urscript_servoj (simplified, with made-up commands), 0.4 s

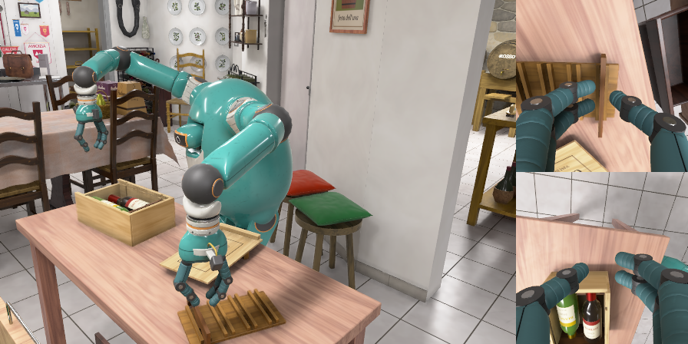R joints 118 57 -93 100 -68 81 34, 459 -123 1038, -1 -1 -100, -86 -51 1, 28, tips 0 -23 146, 12 22 146, -12 22 147. L joints 68 100 -79 53 -63 78 -37, 354 727 945, 0 -1 -100, 100 -6 1, 15, tips 0 17 145, 12 -15 147, -12 -15 146. Torso joints 469. Base. Camera 576 1388 1441, -43 -84 -33, -90 44 3
right: servoj([2.0677, 0.9988, -1.6212, 1.7522, -1.1901, 1.4187, 0.5864])
right: rq_move(198)
right: set_thumb([0.000, -0.023, 0.146])
right: set_index([0.012, 0.022, 0.146])
right: set_middle([-0.012, 0.022, 0.147])
left: servoj([1.1817, 1.7379, -1.3872, 0.9183, -1.1050, 1.3630, -0.6415])
left: rq_move(225)
left: set_thumb([0.000, 0.017, 0.145])
left: set_index([0.012, -0.015, 0.147])
left: set_middle([-0.012, -0.015, 0.146])
set_torso([0.469])
set_base([0.000, 0.000, 0.0000])

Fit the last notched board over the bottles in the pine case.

right: servoj([2.0668, 0.9979, -1.6216, 1.7513, -1.1899, 1.4184, 0.5858])
right: rq_move(197)
left: servoj([1.1851, 1.7148, -1.4412, 0.8815, -1.0692, 1.3245, -0.6565])
left: set_middle([-0.012, -0.014, 0.146])
set_base([0.000, 0.000, 0.0002])
